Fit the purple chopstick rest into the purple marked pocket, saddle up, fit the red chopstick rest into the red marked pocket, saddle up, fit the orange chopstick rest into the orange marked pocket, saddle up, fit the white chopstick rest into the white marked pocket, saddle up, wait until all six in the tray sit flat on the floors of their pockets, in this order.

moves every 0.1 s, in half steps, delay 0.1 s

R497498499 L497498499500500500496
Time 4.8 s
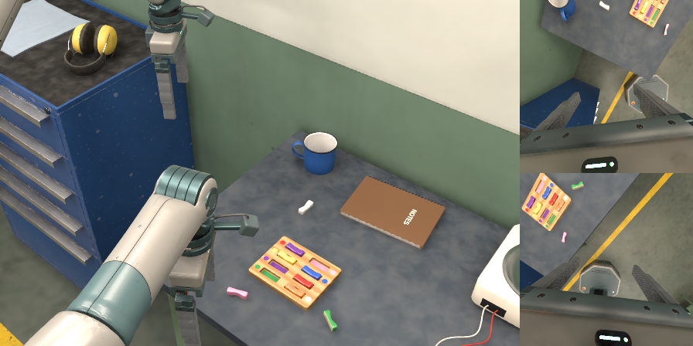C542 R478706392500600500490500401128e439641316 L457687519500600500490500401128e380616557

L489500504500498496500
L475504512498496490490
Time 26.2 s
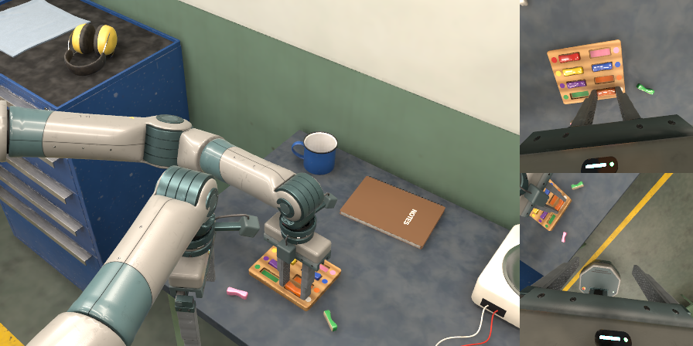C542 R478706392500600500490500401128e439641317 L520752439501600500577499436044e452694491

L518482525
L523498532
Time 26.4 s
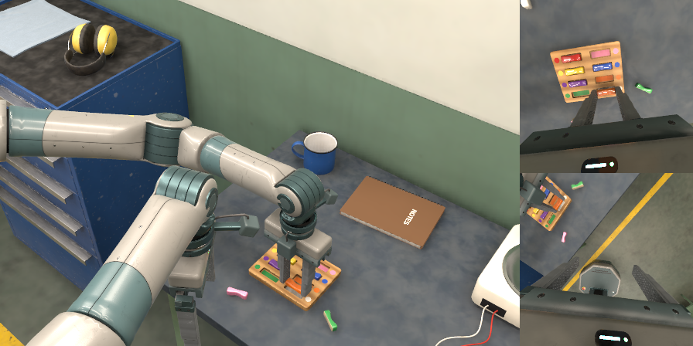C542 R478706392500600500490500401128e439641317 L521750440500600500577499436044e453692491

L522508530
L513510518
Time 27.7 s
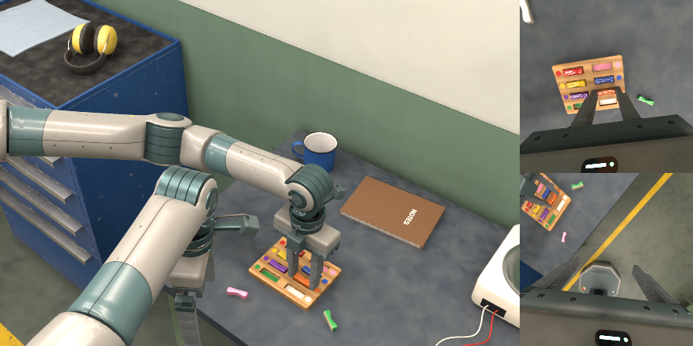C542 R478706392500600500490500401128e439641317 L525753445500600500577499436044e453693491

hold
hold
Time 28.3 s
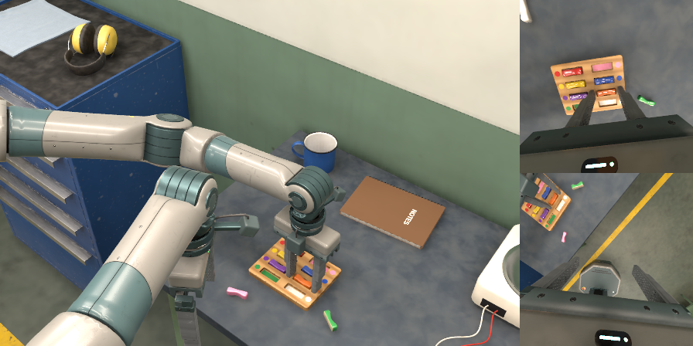C542 R478706392500600500490500401128e439641317 L525754445500600500577500436055e453693491

hold
hold
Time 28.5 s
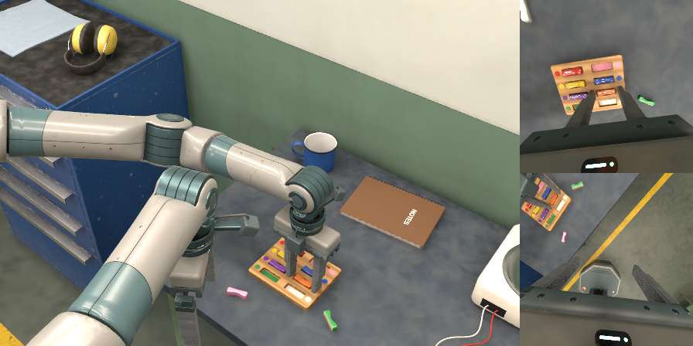C542 R478706392500600500490500401128e439641317 L525754445500600500577499436055e453693491

L496486500
L497476503500498500500e506482498
L499472513500488500500
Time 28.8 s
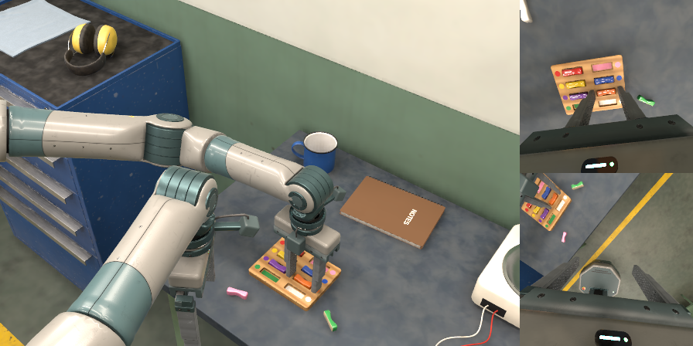C542 R478706392500600500490500401128e439641317 L525753445500600500577500436055e453692491

L501478532500476500500
L503484552500458500500
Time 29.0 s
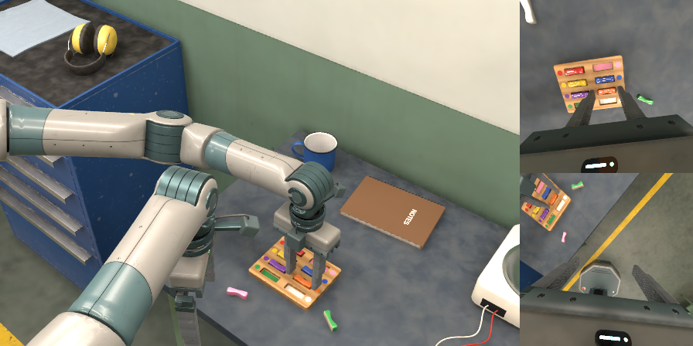C542 R478706392500600500490500401128e439641317 L525751446500600500579500439055e453691493

L503486571500444500503
L503486588500432500500
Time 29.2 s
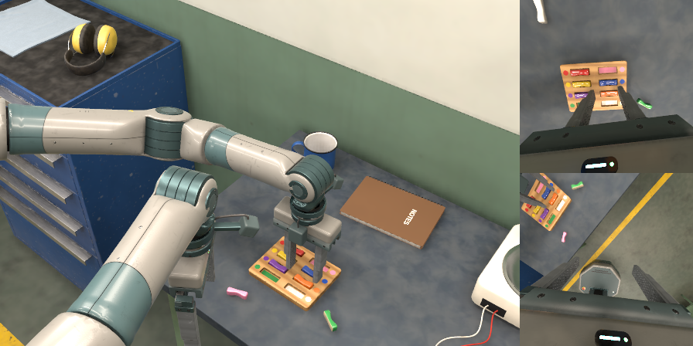C542 R478706392500600500490500401128e439641317 L526749451500600500586499450055e452691496

L505486599500426500500
L505488605500422500500
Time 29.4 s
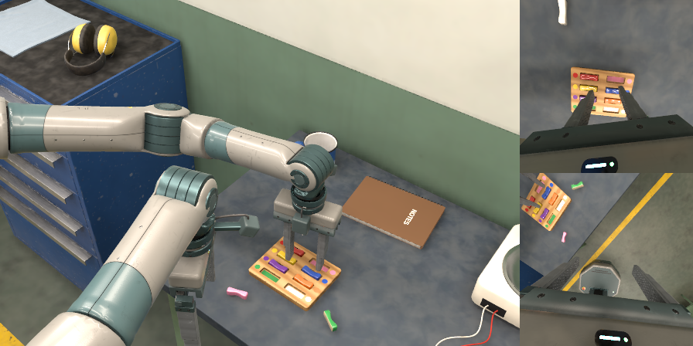C542 R478706392500600500490500401128e439641317 L526748459500600500595500469058e451691500

L506490607500420500500
L506494607502420499500e488492537
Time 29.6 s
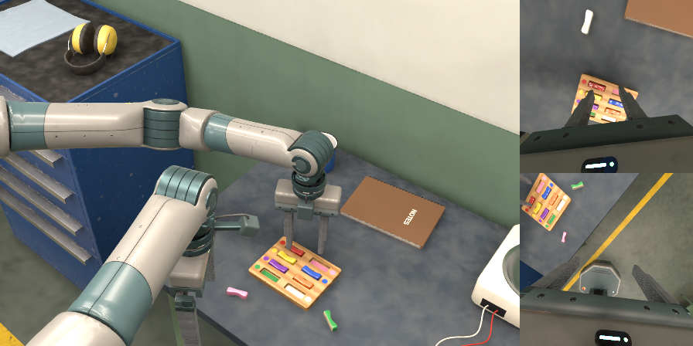C542 R478706392500600500490500401128e439641317 L527748465500600499599500486058e450691503

L506496607502418499503e489490534
L506498607502418499500
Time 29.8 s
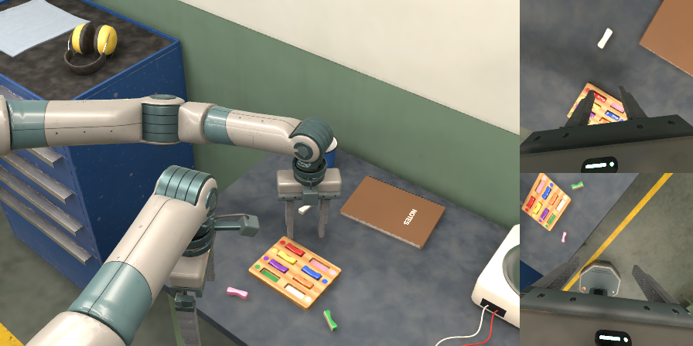C542 R478706392500600500490500401128e439641317 L528747477500600500599500516058e448690508

L505500603500420500500
L504506597500428500500
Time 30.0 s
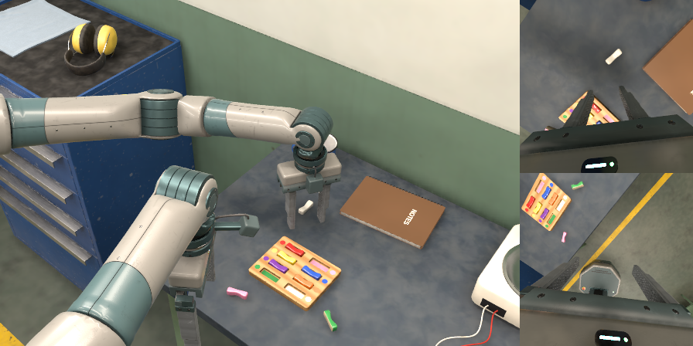C542 R478706392500600500490500401128e439641317 L529747486500600500592500540061e446689511

L503510582500436500500
L502514563502450499500
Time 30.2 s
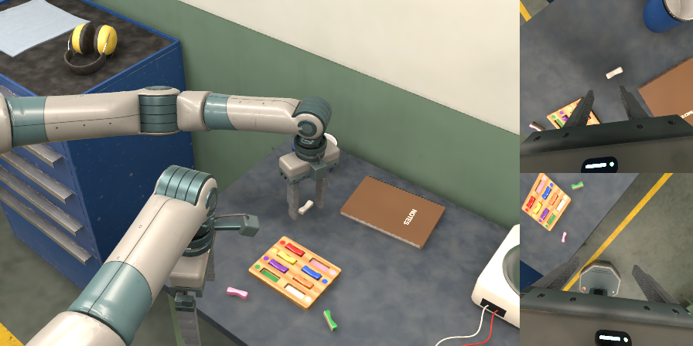C542 R478706392500600500490500401128e439641317 L530748495500600499581500559061e446689513

L502514544502462499500
L498510524502478499500
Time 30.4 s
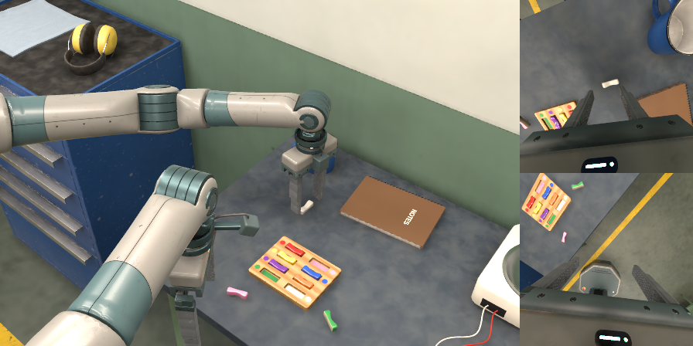C542 R478706392500600500490500401128e439641317 L530749499500600499573501568061e445689514

hold
L498498501
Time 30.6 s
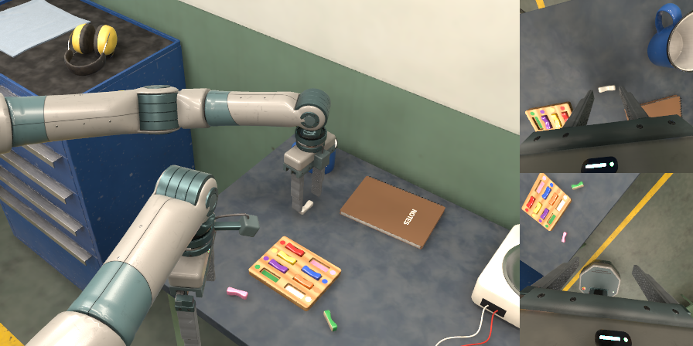C542 R478706392500600500490500401128e439641316 L530751503500600500566500575061e445690514

hold
hold
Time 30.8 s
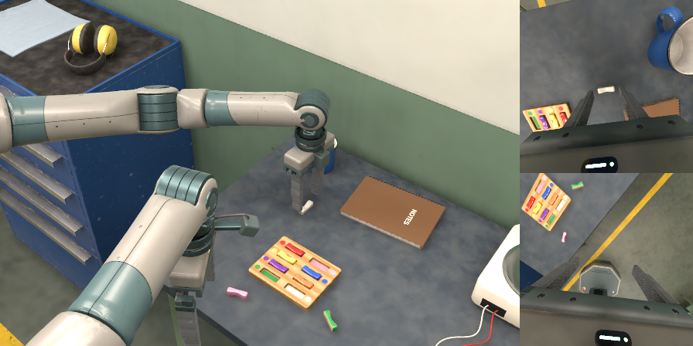C542 R478706392500600500490500401128e439641316 L530751503500600500566500575061e445690514

L497506499500498500500
L496514500500496500500
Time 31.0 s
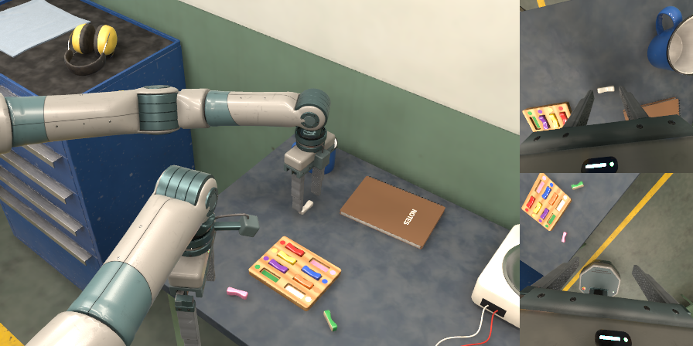C542 R478706392500600500490500401128e439641316 L530751503500600500566500575061e445690514

L495522498
L495520498
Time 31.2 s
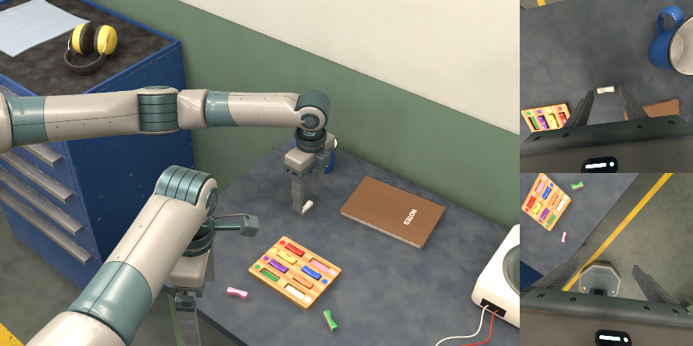C542 R478706392500600500490500401128e439641317 L530753503500600500565500576061e445691514

L497516497
L496510500
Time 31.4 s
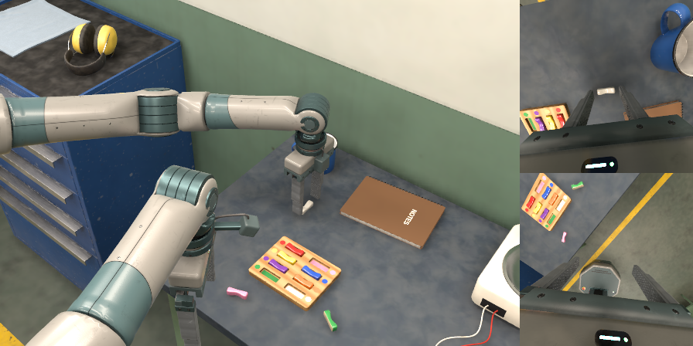C542 R478706392500600500490500401128e439641317 L530755503500600500565500576061e445692513

hold
hold
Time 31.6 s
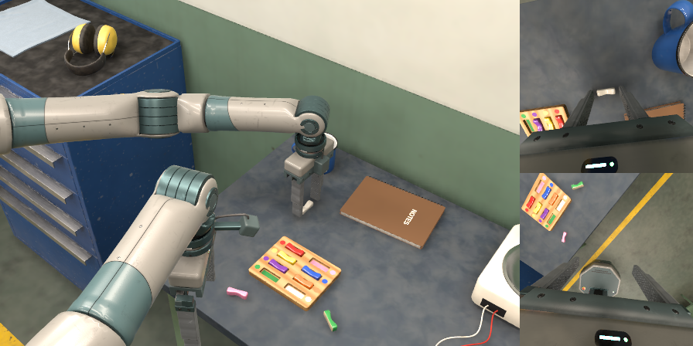C542 R478706392500600500490500401128e439641317 L530756503500600500565500576061e445692513

hold
L497496497500500500480
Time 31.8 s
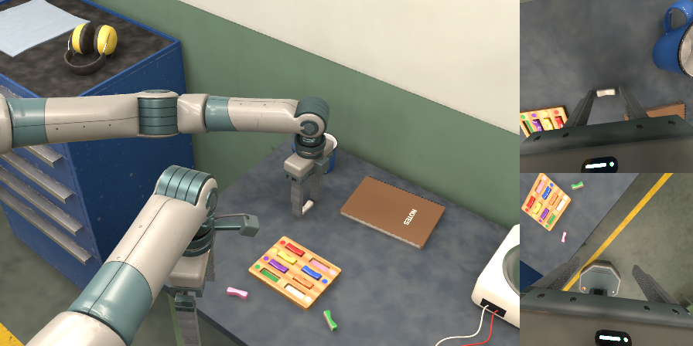C542 R478706392500600500490500401128e439641317 L530756503500600500565500576061e445692513

hold
hold
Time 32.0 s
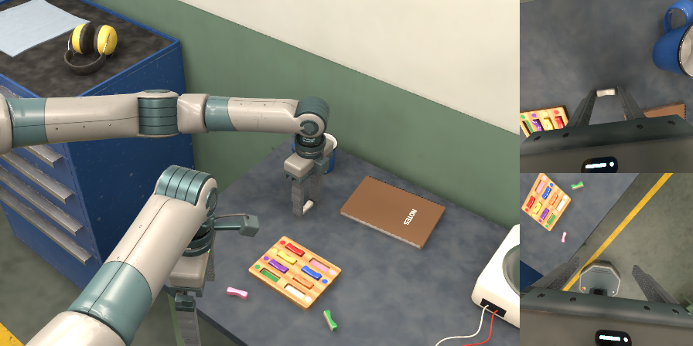C542 R478706392500600500490500401128e439641317 L530756503500600500565500576044e445692513

L497496499500500500495
hold
L497496499502500499494
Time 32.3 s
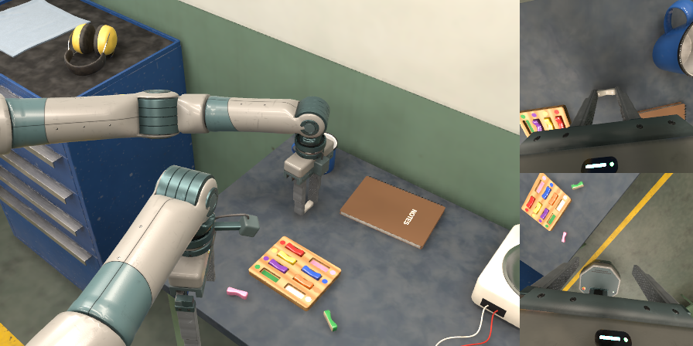C542 R478706392500600500490500401128e439641317 L530756503500600500565500576044e445692513

hold
hold
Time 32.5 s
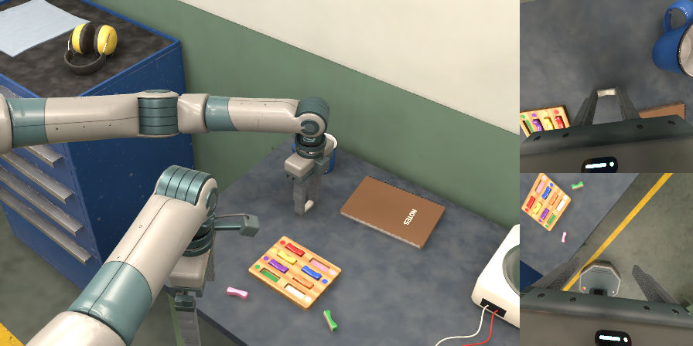C542 R478706392500600500490500401128e439641317 L530756503500600500565500576044e445692513

hold
L497488497
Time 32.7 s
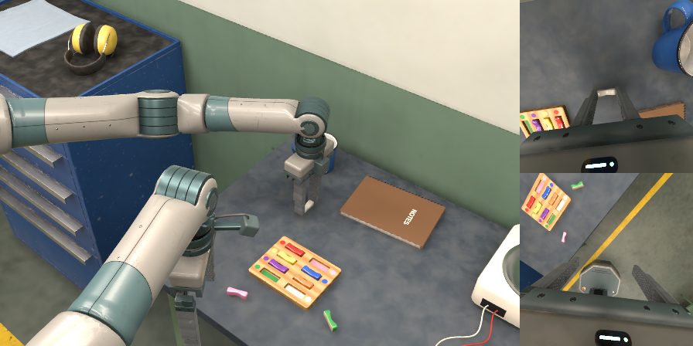C542 R478706392500600500490500401128e439641317 L530756503500600500565500576044e445692513

L497480497
L497466497
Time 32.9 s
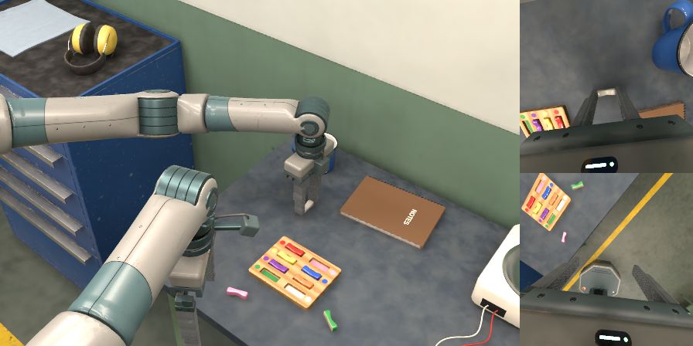C542 R478706392500600500490500401128e439641317 L530755503500600500565500576044e445692513

L494462496500502500500
L494466483500512500500
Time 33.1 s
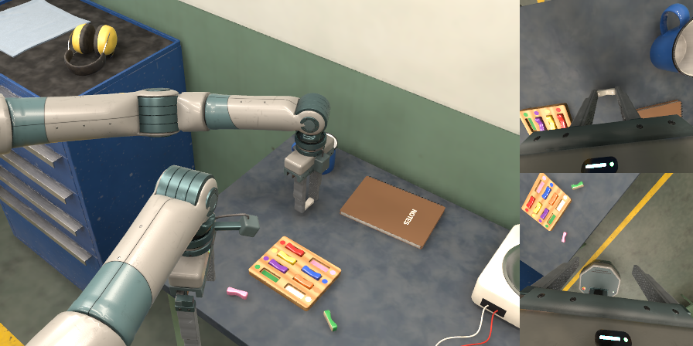C542 R478706392500600500490500401128e439641317 L530753503500600500565500576044e445691513

L491474465498524501500e505488492
L488482438500542500500e508492488
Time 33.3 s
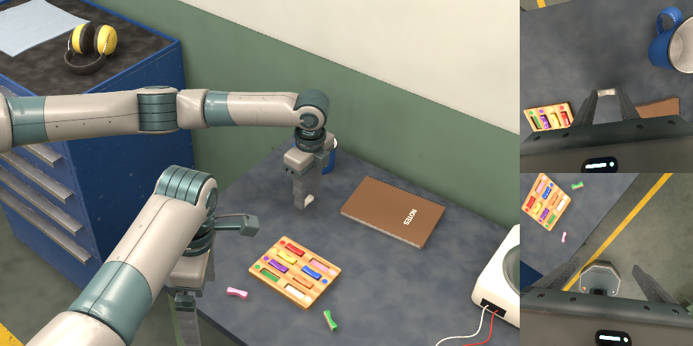C542 R478706392500600500490500401128e439641317 L530750501500600500569500572044e445690514

L486484418500554500500e508498482
L483484399500568500500
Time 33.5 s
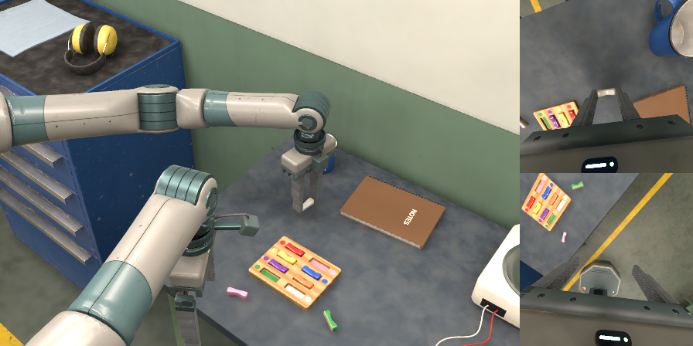C542 R478706392500600500490500401128e439641316 L529748494501600501579499561044e445690514

L482486389498576501500
L480488384498580501500
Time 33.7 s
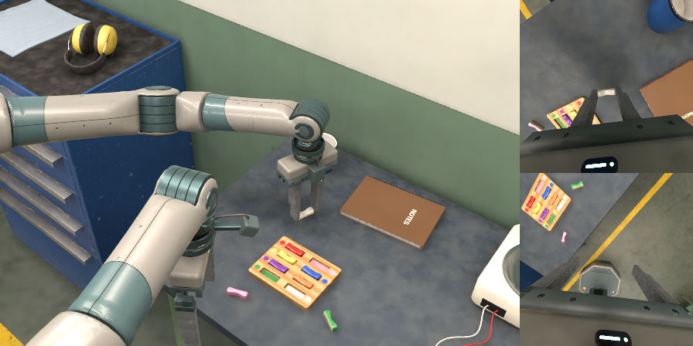C542 R478706392500600500490500401128e439641316 L528747485501600500591499542044e446690512

L478492380498580501500
L478494380500580500500
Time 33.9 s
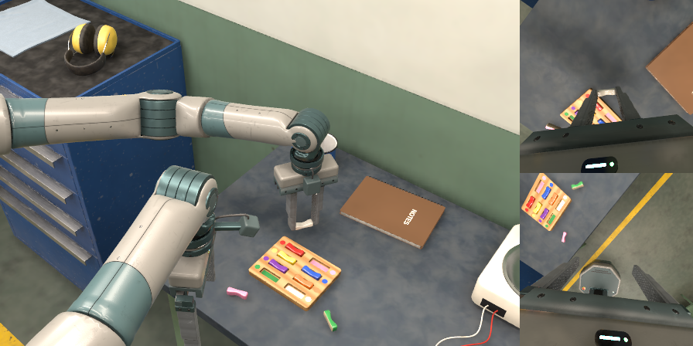C542 R478706392500600500490500401128e439641317 L526747475501600500598499519044e447691509

L480496379500582500500
L480500379500582500500e523496442
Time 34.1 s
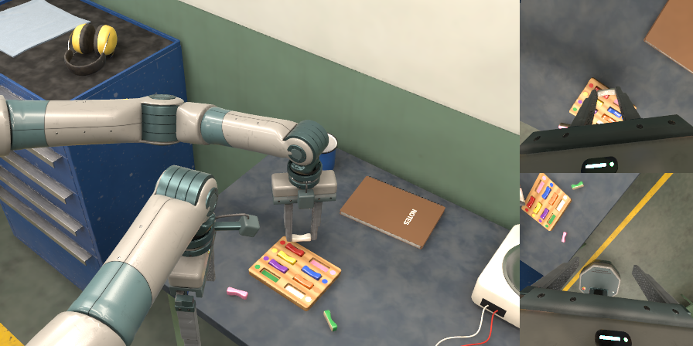C542 R478706392500600500490500401128e439641317 L524747465501600500600499495044e449692505

L481502381500580500500
L481508392500574500500
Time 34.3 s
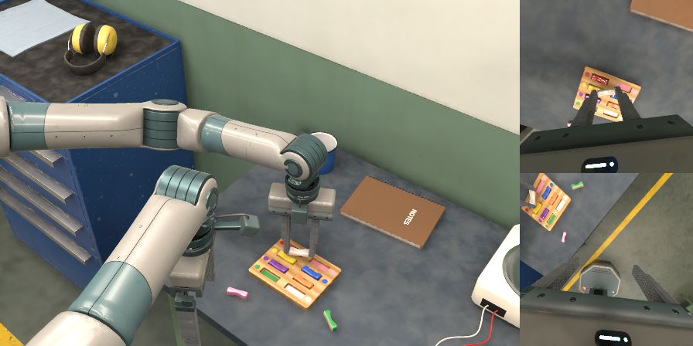C542 R478706392500600500490500401128e439641317 L523747457501600500597499476044e450692502

L484512406498566501500
L488516428498552501500
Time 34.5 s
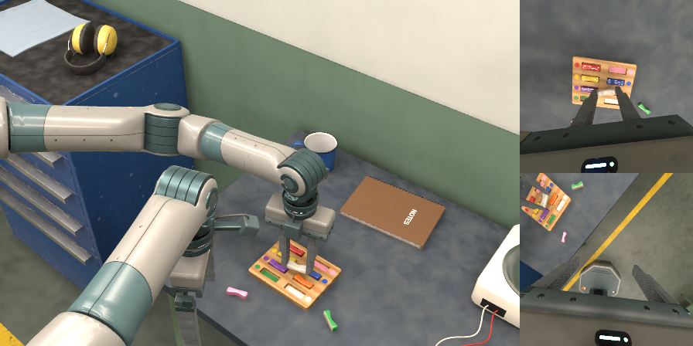C542 R478706392500600500490500401128e439641317 L521748446501600500587500451044e452691495

L491516448498538501500
L493512471500522500500
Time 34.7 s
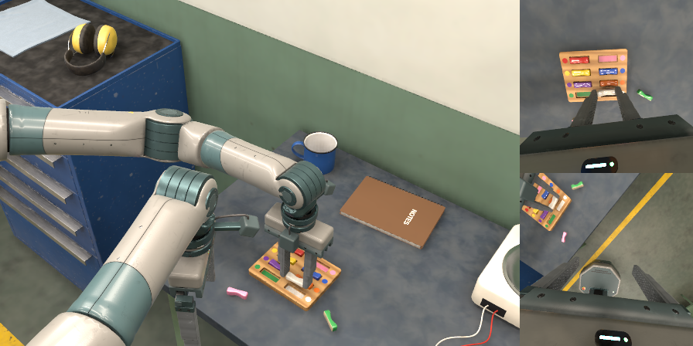C542 R478706392500600500490500401128e439641317 L521750441500600500580500440044e453692492

hold
hold
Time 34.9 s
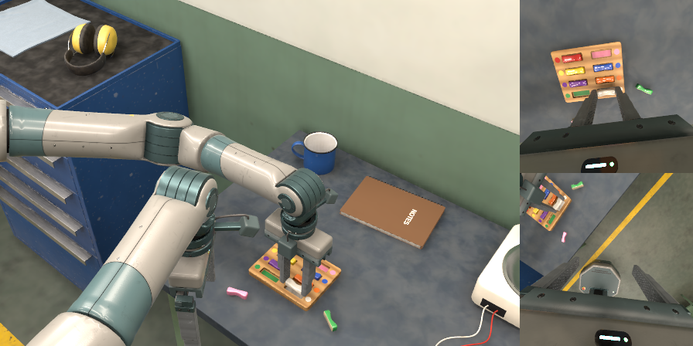C542 R478706392500600500490500401128e439641317 L520751439500600500577500437044e453693491

hold
L496502500
L496506500
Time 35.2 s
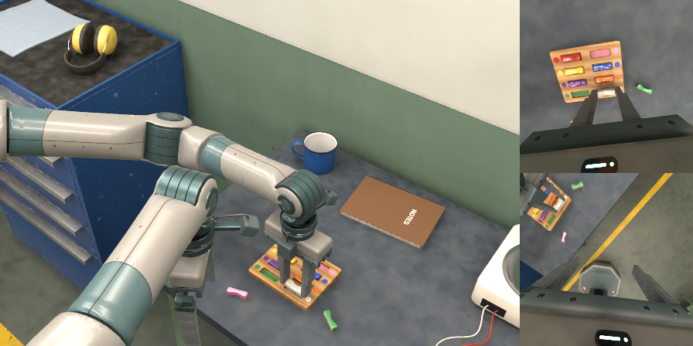C542 R478706392500600500490500401128e439641317 L520751439500600500577500437044e453693491

L497510499
L498512501
